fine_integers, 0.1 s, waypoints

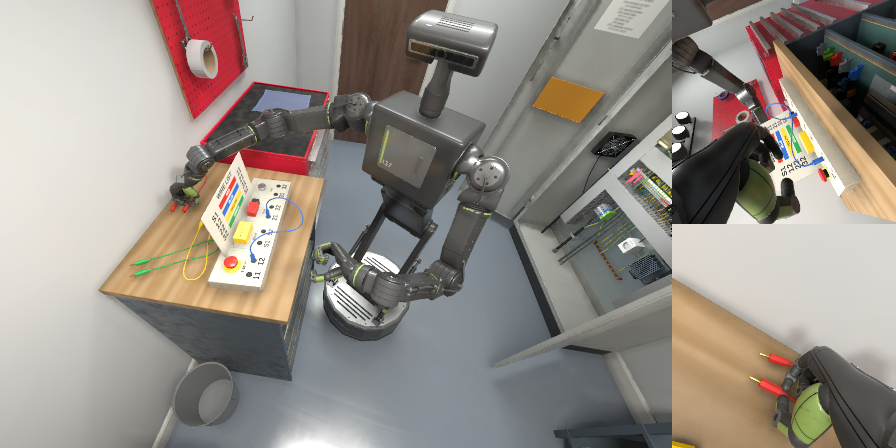R 560 -564 897, 7 16 -98, 55 -83 -9, 0, tips 18 35 106, 19 53 107, 7 43 66, -9 40 58, -21 39 53. L 484 -11 1025, 65 -70 -31, 73 68 0, 15, tips 17 -25 106, 17 -68 108, 6 -43 74, -10 -40 66, -22 -39 60. Base. Camera 747 251 1630, -53 -38 -76, -66 75 8
55993,-56366,89651,-28833,-8542,-1746,0,1760,3468,10612,1908,5338,10707,676,4342,6588,-943,3990,5850,-2083,3886,5297,48375,-1110,102474,7727,17675,-5559,1540,1705,-2546,10602,1707,-6828,10780,640,-4343,7406,-977,-4041,6582,-2164,-3869,5976,0,0,0

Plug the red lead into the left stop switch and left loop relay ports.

56052,-56439,92551,-28834,-8530,-1764,0,1760,3568,10513,1921,5138,10608,676,4440,6429,-1001,4051,5733,-2078,3988,5213,48294,-1129,102488,7598,17716,-5477,1599,1699,-2538,10597,1757,-6832,10818,640,-4320,7379,-982,-4054,6497,-2138,-3916,5942,8,-6,3
